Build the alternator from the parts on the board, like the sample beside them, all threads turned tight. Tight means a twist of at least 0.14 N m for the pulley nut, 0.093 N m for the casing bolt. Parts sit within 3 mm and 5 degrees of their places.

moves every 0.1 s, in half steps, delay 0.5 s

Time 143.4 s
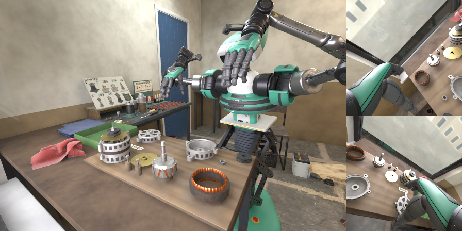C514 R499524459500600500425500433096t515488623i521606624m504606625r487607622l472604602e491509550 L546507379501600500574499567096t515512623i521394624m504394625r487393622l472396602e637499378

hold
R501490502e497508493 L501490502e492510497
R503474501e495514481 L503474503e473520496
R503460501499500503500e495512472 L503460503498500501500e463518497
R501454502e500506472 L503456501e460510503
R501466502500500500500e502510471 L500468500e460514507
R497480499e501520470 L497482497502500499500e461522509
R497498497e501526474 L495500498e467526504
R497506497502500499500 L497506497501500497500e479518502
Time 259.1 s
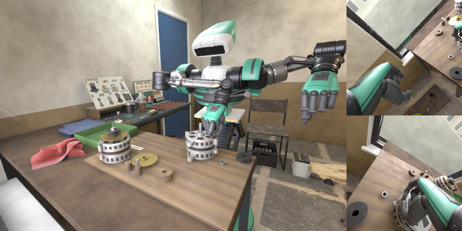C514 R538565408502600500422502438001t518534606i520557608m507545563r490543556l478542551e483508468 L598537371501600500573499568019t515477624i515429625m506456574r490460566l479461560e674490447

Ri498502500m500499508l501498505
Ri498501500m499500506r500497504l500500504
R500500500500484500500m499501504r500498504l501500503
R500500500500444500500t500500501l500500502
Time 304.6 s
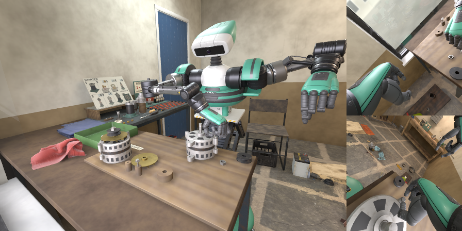C514 R538566407498600500596502474008t518530606i518563608m507543574r491541566l479539560e466518480 L597536371501600500573499568019t515477624i515429625m506456574r490460566l479461560e674490447

R498500501499478503500
hold
hold
hold
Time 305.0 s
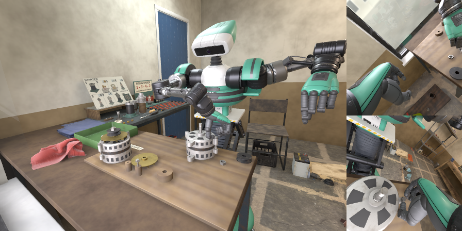C514 R539566407500600499587501549008t518530606i518563608m507543574r491541566l479539560e483519468 L597537371501600500573499568019t515477624i515429625m506456574r490460566l479461560e674490447

Rt500501500i500499500
R502500499500502500500t500505500i501495500
R503500501502504499500
R501500502502504499500i501495500
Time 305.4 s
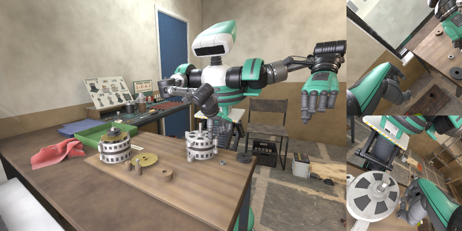C514 R539566407499600499577501563008t518530606i518563608m507543574r491541566l479539560e491518465 L597537371501600500573499568019t515477624i515429625m506456574r490460566l479461560e674490447

Ri500497500
Ri499500500
R500500500500502500500t501502498i501495497m500500499l500500499
R500500500500528500500t501509494i502488493m500500497r499500497l500500498
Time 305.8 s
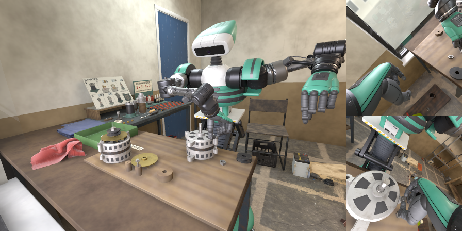C514 R539566407499600499578501563004t518533606i518561608m507543574r491541566l479539560e491518465 L598537371501600500573499568019t515477624i515429625m506456574r490460566l479461560e674490447

R500500500500566500500t501508495i502489494l500500497
R497498499500590500500t501511495i503488494m500500497r500500497
R496498501500598500500m500500497r500500497l501500497
R497498503502598499500t501512494i501487493m500500497
R499500503501598497500t502513493m500500497r500500497l501501498
